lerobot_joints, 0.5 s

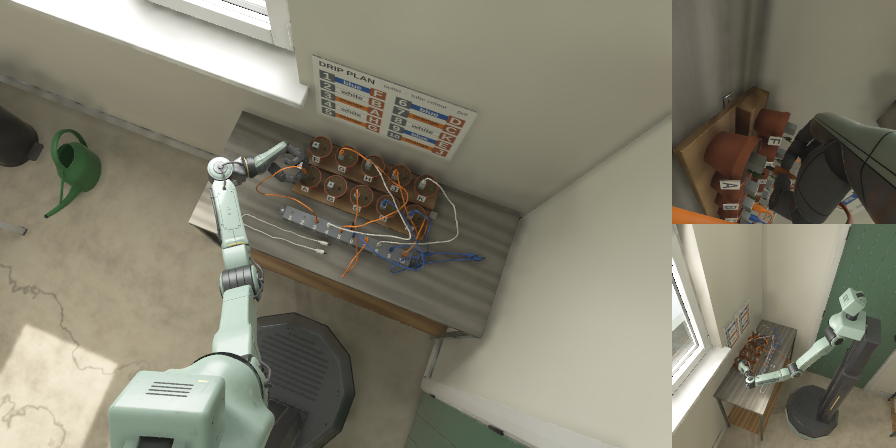R joints -36 31 60 -76 -88 13, 673 135 127, 0 -94 -33, 100 -1 4, 1, tips 24 41 129, 25 67 131, 8 54 76, -14 51 68. Torso joints 625. Base. Camera 230 -150 1519, 22 10 -97, 38 -93 0
{"j1.pos": -36.4, "j2.pos": 30.9, "j3.pos": 59.7, "j4.pos": -75.9, "j5.pos": -88.1, "j6.pos": 12.6, "grip.pos": 1, "thumb_x.pos": 23.7, "thumb_y.pos": 40.5, "thumb_z.pos": 128.8, "index_x.pos": 24.8, "index_y.pos": 67.2, "index_z.pos": 131.0, "middle_x.pos": 8.4, "middle_y.pos": 54.4, "middle_z.pos": 76.0, "ring_x.pos": -14.2, "ring_y.pos": 51.3, "ring_z.pos": 67.6, "t1.pos": 625.1, "forward.pos": 0.0, "left.pos": 0.0, "turn_left.pos": 0.0}

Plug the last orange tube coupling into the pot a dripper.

{"j1.pos": -36.4, "j2.pos": 31.0, "j3.pos": 58.6, "j4.pos": -75.9, "j5.pos": -87.8, "j6.pos": 13.7, "grip.pos": 0, "thumb_x.pos": 24.5, "thumb_y.pos": 46.6, "thumb_z.pos": 125.8, "index_x.pos": 25.6, "index_y.pos": 62.9, "index_z.pos": 128.8, "middle_x.pos": 8.4, "middle_y.pos": 54.3, "middle_z.pos": 76.1, "ring_x.pos": -14.3, "ring_y.pos": 51.4, "ring_z.pos": 67.6, "t1.pos": 625.1, "forward.pos": 0.0, "left.pos": 0.0, "turn_left.pos": 0.0}
